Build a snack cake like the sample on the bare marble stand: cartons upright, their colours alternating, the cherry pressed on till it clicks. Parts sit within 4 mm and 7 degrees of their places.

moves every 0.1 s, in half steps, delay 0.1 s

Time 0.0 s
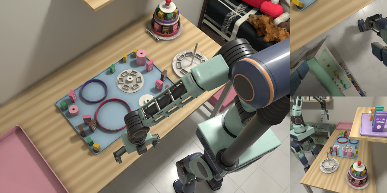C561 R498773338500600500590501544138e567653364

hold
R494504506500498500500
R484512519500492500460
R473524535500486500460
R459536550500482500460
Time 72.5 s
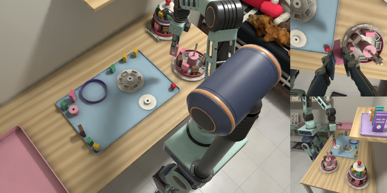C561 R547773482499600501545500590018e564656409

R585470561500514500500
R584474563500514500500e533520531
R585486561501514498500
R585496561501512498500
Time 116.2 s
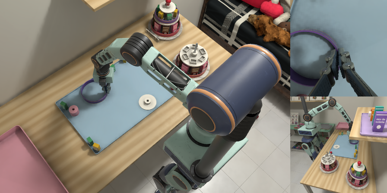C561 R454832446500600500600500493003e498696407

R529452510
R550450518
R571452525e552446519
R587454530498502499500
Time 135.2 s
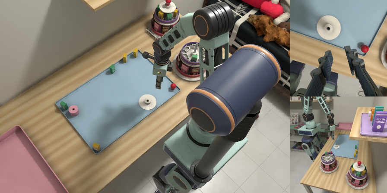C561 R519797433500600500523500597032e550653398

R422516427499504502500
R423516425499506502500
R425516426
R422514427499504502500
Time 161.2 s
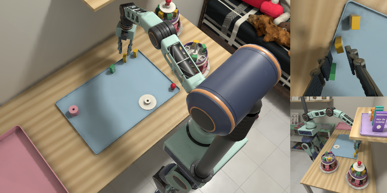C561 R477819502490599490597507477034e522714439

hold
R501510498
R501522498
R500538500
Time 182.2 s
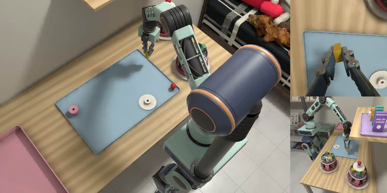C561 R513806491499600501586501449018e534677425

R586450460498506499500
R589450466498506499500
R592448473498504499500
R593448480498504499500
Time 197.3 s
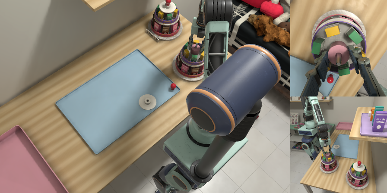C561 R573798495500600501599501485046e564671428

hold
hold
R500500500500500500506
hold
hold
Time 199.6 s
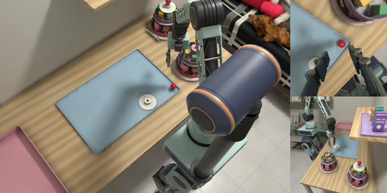C561 R539799463500599486600500503049e550663417

R432552435491490499500
R431554432491488499500
R433552436493490500500
R432552435491490499500
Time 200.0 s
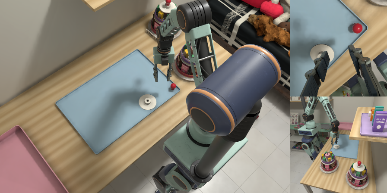C561 R524811449502598480599500511049e540668419

R433552436491490499500
R442552445493492500500
R454552455493492500500
R472548472
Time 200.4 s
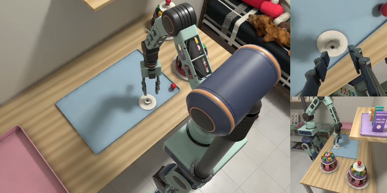C561 R512823436505596474598500518049e530677422

R486538487
R495520497
hold
hold
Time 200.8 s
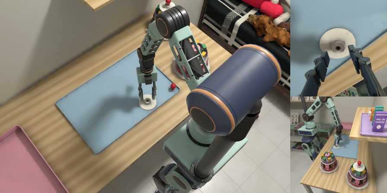C561 R510828435505596473598500519049e528681424

hold
R503508499
R503516499
R502524501
R499526502500498500500
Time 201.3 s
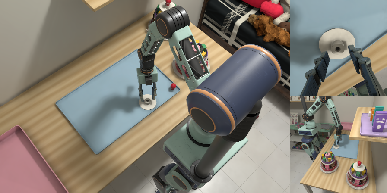C561 R510830434505596473598500519049e527683426

R500522500
R500512500500500500500
R500506500
hold
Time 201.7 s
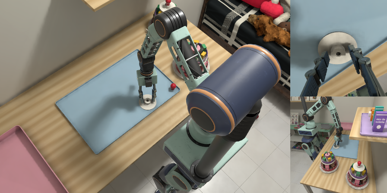C561 R510834435505596473598500519049e526685427

hold
R500498500500500500481
hold
hold
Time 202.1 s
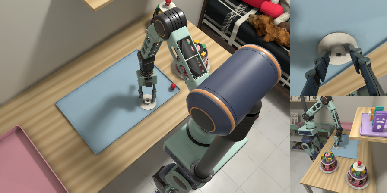C561 R510834435505596473598500519044e526685427

hold
hold
hold
R502482504
R508462509
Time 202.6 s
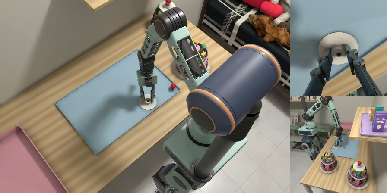C561 R510834435505596473598500519033e527684427

R525446524
R540438539500502500500
R553432552
R559432558498502499500
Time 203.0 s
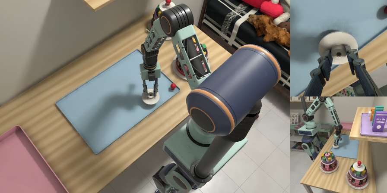C561 R516822441504596474598501518033e535675424

R563432560498502499500
R560432560500502500500
R558432559500502500500
R562432561
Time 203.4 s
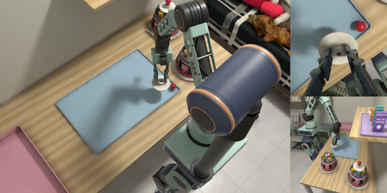C561 R530807454504596473599501517033e545669422

R563432560498502499500
R560434560
R560434560501502498500
R560432560501504498500
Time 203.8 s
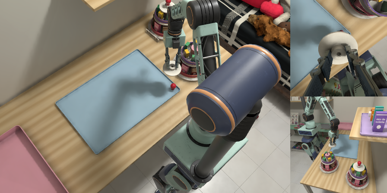C561 R543792467503596473599501515033e553666421

R562432561
R561436559500502500500
R557438557
R557442557500502500500
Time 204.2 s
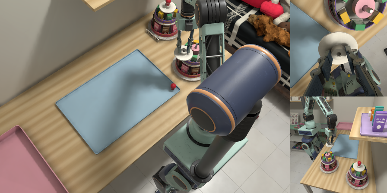C561 R557777480503596473599501513033e559667423

R556462556
R551490551500502500500
R543520546
R538542538501502498500
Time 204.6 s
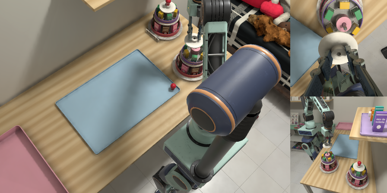C561 R569770492503596473599501512033e563674430

R524548523
R510538511
R501520503
hold
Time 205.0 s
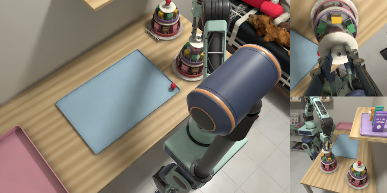C561 R574779496503596473599500511033e564678435

hold
R500500500
R500502500
R500508500
R500514500499500502500
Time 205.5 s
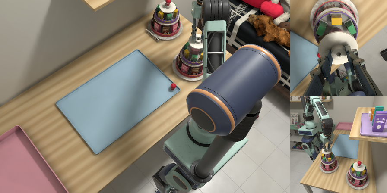C561 R573780497503596473599500511033e564679435

R500518500
R500518500
R498522499
R500526500
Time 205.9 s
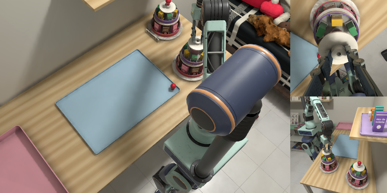C561 R573784496502596473599501511033e565681436

R500532500
R500534500
R500524500
R500512500
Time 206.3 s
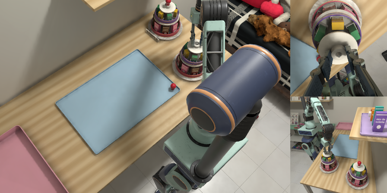C561 R573791496502596472599501511033e565683438

hold
R500502500
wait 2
R500502500500500500510
hold
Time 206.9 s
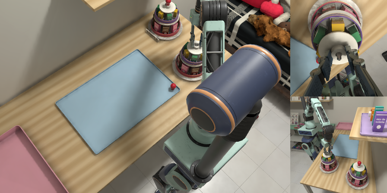C561 R573792496502596473599501511033e564683438

hold
hold
hold
hold
R500480500
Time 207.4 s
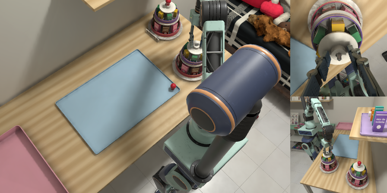C561 R573792496502596473599501511043e564683438

R498460496
R488448484502500501500
R479448469502498501503
R470462457504496500500
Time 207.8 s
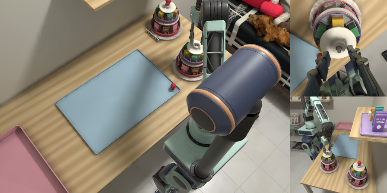C561 R572783494502596474599501511043e563676432

R462484446504496500500
R457514438506498501500
R455538434506498501500
R451552430506496501500
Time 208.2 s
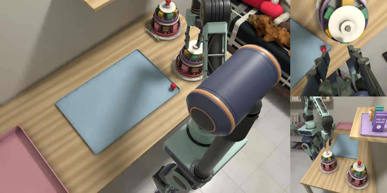C561 R563783482502598478599501514046e560666422

R451556432506496501500
R456562437506496501500
R463568444504496500500
R468580451504498500500
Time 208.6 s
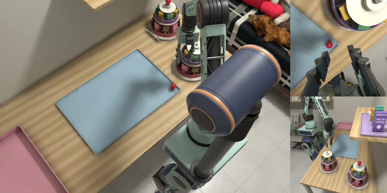C561 R553796468502599483599501517046e555664419

R472588461504498500500
R476590463
R477582468503498502500
R484564477
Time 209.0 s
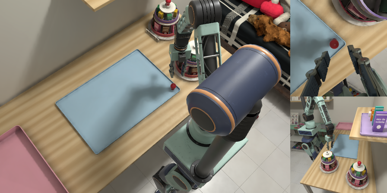C561 R547815459503599485598500518046e550671425

R491544488
R498522496
hold
hold
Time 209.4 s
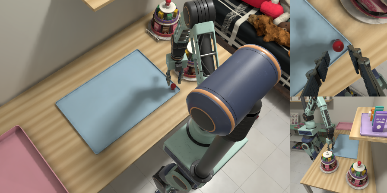C561 R545823456502599487598501519046e549674428

hold
R500510500
R502524501501500498500
R501538503
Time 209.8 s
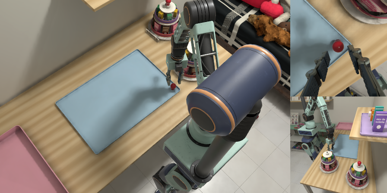C561 R545824456502599487598501519046e549676430

R500544500
R500536500
R500520500
R500508500
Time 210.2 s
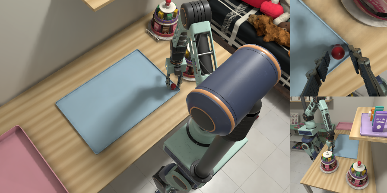C561 R545832457503599487598500519046e548681434

R500502500
hold
R500500500500500500470
hold
hold
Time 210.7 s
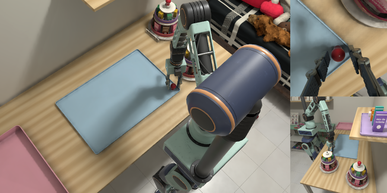C561 R545833456503599487598500519044e548682434

hold
hold
hold
hold
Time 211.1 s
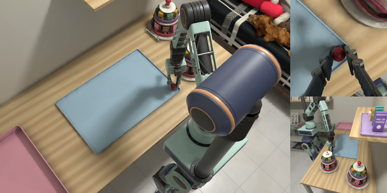C561 R545833456503599487598500519029e548682434

hold
R501480503
R505458507
R512434516
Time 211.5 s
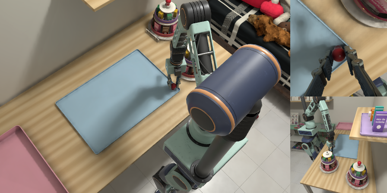C561 R545830457503599487598500519029e548678432

R518416524
R521404528498502499500
R522400529
R523400532500502500500
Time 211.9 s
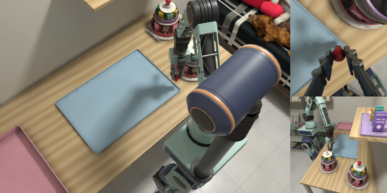C561 R549811462503599487598500518029e553667422

R526402536499502502500
R530406543497502501500
R535412548498504499500
R534414552
